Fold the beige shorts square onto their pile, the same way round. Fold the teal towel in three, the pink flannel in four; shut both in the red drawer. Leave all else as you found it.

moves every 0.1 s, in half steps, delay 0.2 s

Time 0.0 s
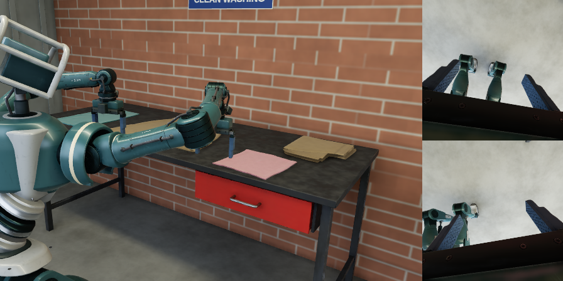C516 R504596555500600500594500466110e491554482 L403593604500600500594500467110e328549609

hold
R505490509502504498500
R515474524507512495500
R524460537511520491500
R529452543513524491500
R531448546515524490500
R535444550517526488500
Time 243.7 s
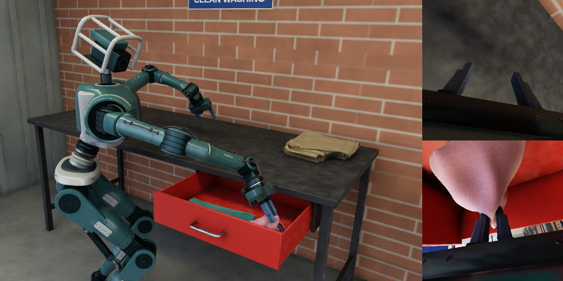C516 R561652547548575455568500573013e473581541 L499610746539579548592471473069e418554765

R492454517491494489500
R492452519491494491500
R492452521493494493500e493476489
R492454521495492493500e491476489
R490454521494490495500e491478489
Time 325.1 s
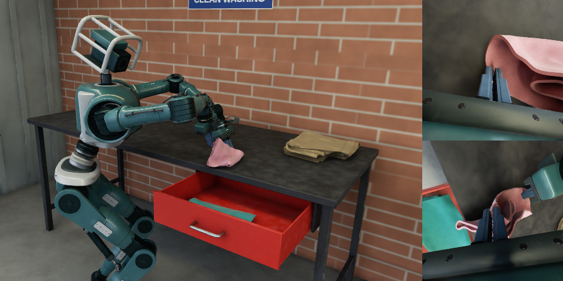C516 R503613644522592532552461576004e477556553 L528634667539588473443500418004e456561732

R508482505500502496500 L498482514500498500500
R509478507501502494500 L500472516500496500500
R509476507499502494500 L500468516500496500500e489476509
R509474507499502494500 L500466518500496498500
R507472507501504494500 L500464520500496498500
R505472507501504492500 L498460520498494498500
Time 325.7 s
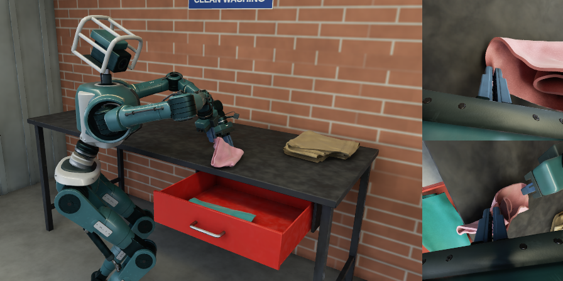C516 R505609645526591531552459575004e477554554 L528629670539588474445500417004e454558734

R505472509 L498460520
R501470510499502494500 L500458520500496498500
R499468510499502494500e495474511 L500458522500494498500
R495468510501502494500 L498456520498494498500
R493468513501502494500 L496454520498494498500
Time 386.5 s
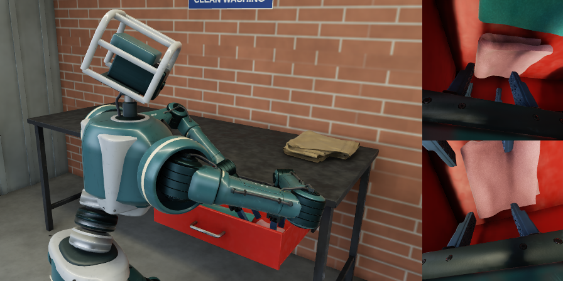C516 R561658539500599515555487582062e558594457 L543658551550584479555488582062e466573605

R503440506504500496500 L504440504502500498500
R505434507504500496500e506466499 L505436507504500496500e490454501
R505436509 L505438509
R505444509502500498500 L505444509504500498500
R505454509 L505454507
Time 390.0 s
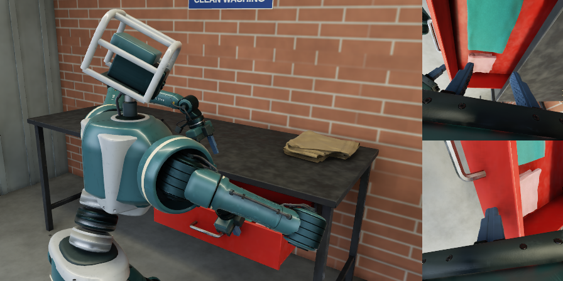C516 R526655528531583546547444569000e556602444 L503610589540591492555483582065e410551618

R500500500
R500500502
R502500504
R505500507502500500500
R509500511
R511500513502500498500
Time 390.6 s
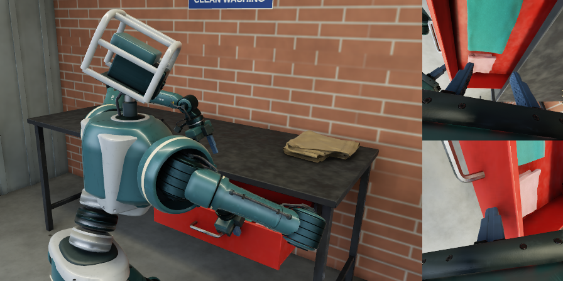C516 R526655528532583546546444569000e555602445 L502610589540591492555483581065e409551618

R512500517
R514500520504500496500
R516500522504500496500
R515500524504500496500
R517500526504500496500
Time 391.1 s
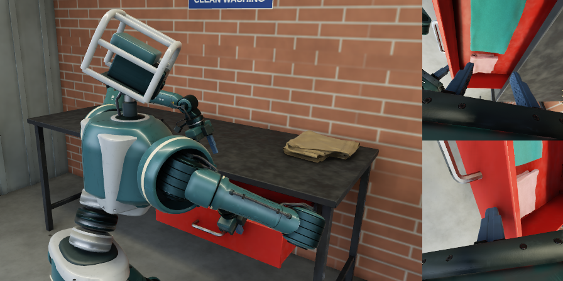C516 R529655532533581548546442567000e556602446 L502610589540591492555483582065e409551618

R519500528504500496500
R519500530504500496500
R521500530506500497500e502494514
R521500532506500497500
R521500532506500497500
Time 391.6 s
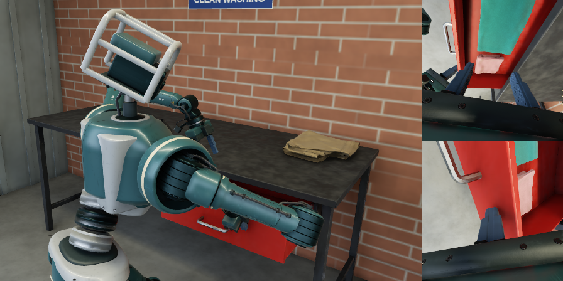C516 R533655539535579551544438565000e556603449 L502610589540591492555483581065e409551618

R523498533506500497500
R522498535504500496500
R524498535507500495500
R524500535507498495500
R524498535507500495500
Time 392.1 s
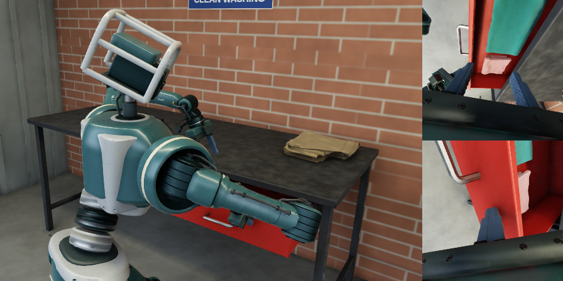C516 R539655548537575555542434562000e556602453 L502610589540591492555483581065e409551618

R524500537506500497500
R524498537506500497500
R522500535507500495500
R522500535507500495500
R522500535506500497500
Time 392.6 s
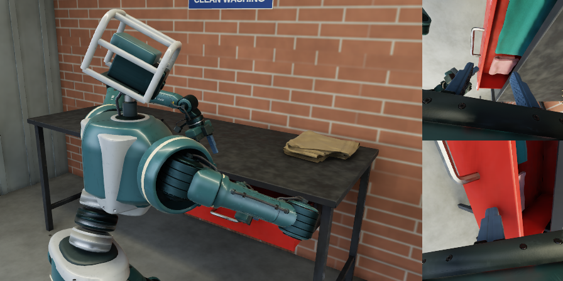C516 R546655557540570559539429558000e555603458 L502610589540591492555483581065e409551618

R522500535504500496500
R522500535504500496500
R523500533506500497500
R521500532506500497500e498498520
R519500530504500496500
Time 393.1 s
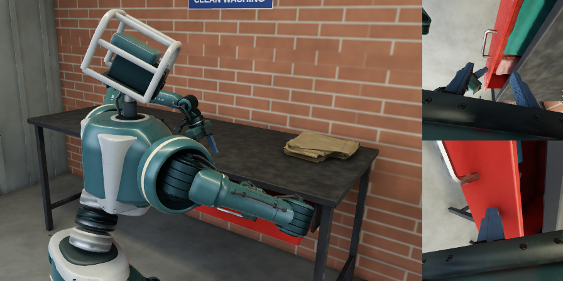C516 R552655567543566562537424554000e554604463 L502610589540591492555483581065e409551618

R519500530504500496500
R519500528506500497500
R517500526504500496500
R515498526504500496500
R515498524
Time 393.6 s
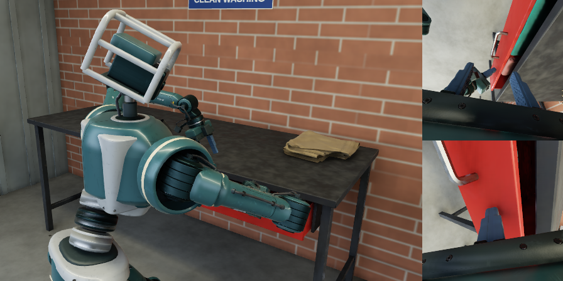C516 R558655575545561566535421550000e553605468 L502610589540591492555483581065e409551618

R514498522504498496500
R512500519
R510500517502500498500
R508500515502500498500
R507500513
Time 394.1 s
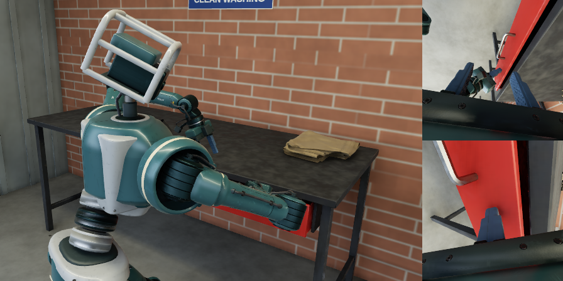C516 R562655581546558568532418548000e551605472 L502610589540591492555483581065e409551618

R505500509502500498500
R503500506
hold
hold
hold
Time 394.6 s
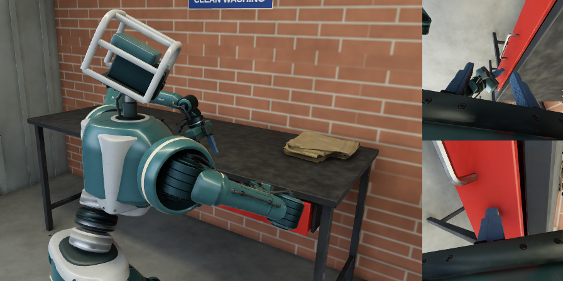C516 R564655584547556568531417546000e550606474 L502610589540591492555483581065e409551618

R502500504
R505500509
R507500511
R507500511
R507500511
R507500511
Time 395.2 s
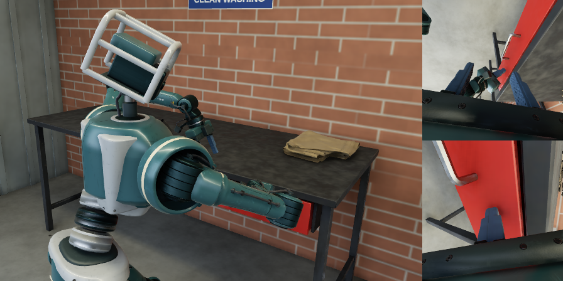C516 R565655585547556568531417546000e550606475 L502610589540591492555483582065e409551618

hold
R502500504
hold
hold
R502500504
R505500509
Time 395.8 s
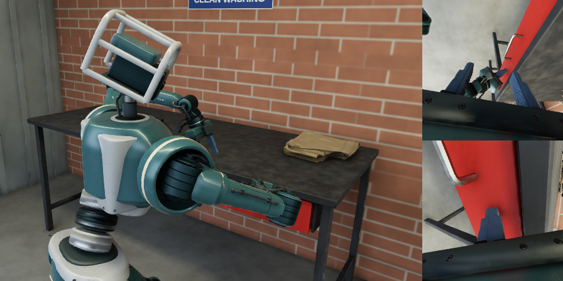C516 R566655587547556568531417546000e550605477 L502610589540591492555483581065e409551618

hold
hold
R495496493500500502500
R486490478498500502500
R478488465496500502500
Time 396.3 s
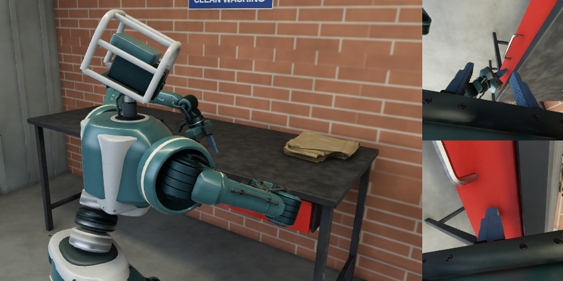C516 R566655587547556568532417547000e549605477 L502610589540591492555483581065e409551618

R476484461496500504510e515486471
R476478461491500505500e519472474
R478472459487500509518
R481464458485500510500
R484456458483500510511
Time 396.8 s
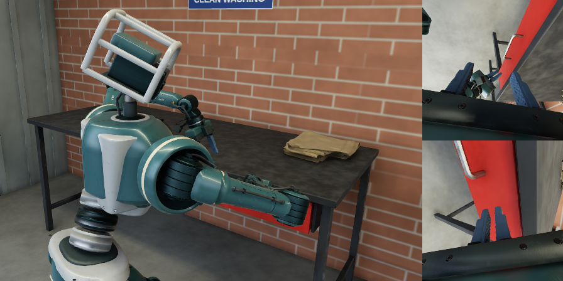C516 R560650578544561565534421551014e553602471 L502610589540591492555483582065e409551618

R488450458483498512500
R490446461483500512511
R494446463483500512500
R494446465483500512511
R498446468483500510500
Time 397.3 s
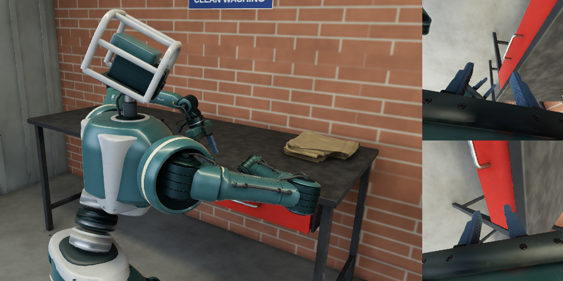C516 R556637566537575555542434562040e558590465 L502610589540591492555483582065e409551618

R497446470483500510511
R501446472485500510500
R503448474487500511511
R505450476487500509500
R504454478487500509500
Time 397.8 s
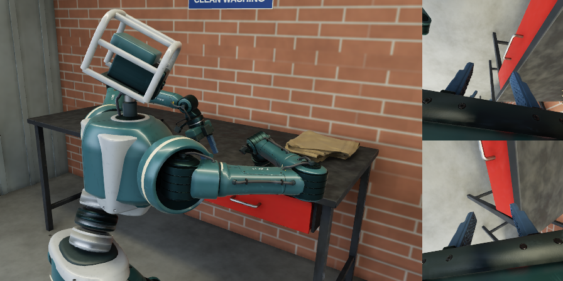C516 R555622558529585543548448571064e560579462 L502610589540591492555483582065e409551618

R504458482489500507500e500466500 Le500500500
R506464487491500505500
R503478492494500503500
hold
hold
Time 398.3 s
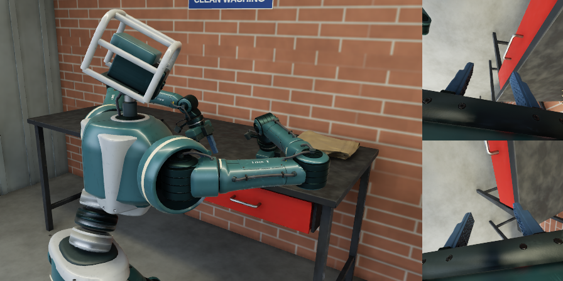C516 R556611553523591535551458575070e560571461 L502610589540591492555483582065e409551618

hold
hold
hold
hold
hold
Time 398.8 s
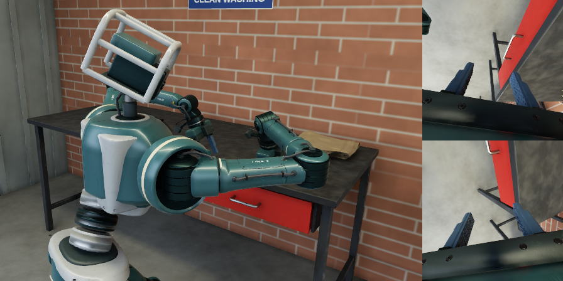C516 R556611553523591534551459576070e560570462 L502610589540591492555483582065e409551618

hold
hold
hold
hold
hold
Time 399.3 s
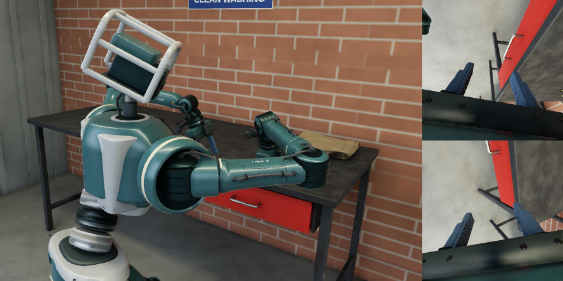C516 R556611553523591534551459576070e560570462 L502610589540591492555483582065e409551618

done
